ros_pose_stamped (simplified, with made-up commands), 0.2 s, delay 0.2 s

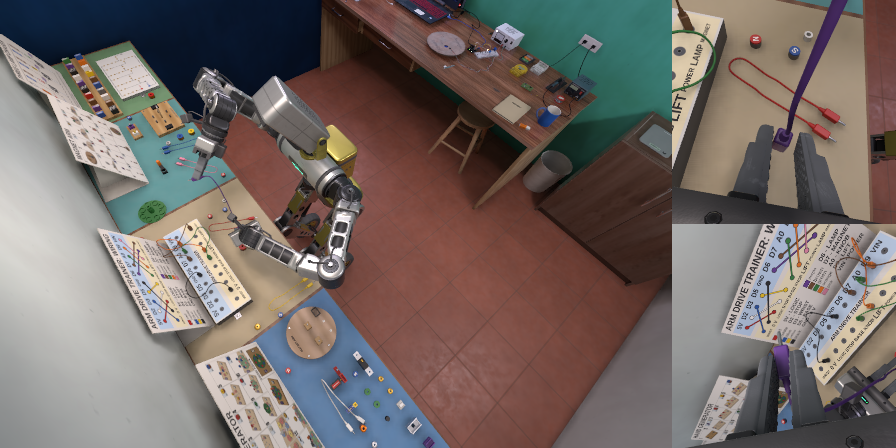R 441 -32 478, 68 18 -71, -46 -64 -61, 11. L 400 12 141, 0 -68 -73, -100 3 -3, 19. Base. Camera 515 620 1245, -34 -32 -88, -78 62 8
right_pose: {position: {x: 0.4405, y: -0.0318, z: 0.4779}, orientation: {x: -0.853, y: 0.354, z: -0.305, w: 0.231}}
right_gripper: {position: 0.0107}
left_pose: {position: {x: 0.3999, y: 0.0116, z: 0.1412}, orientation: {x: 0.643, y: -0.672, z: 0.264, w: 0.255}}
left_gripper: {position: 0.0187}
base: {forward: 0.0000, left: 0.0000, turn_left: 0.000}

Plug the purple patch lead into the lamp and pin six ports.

right_pose: {position: {x: 0.4408, y: -0.0320, z: 0.4778}, orientation: {x: -0.853, y: 0.354, z: -0.305, w: 0.232}}
right_gripper: {position: 0.0000}
left_pose: {position: {x: 0.4000, y: 0.0117, z: 0.1415}, orientation: {x: 0.644, y: -0.672, z: 0.265, w: 0.255}}
left_gripper: {position: 0.0000}
base: {forward: 0.0001, left: 0.0001, turn_left: 0.000}
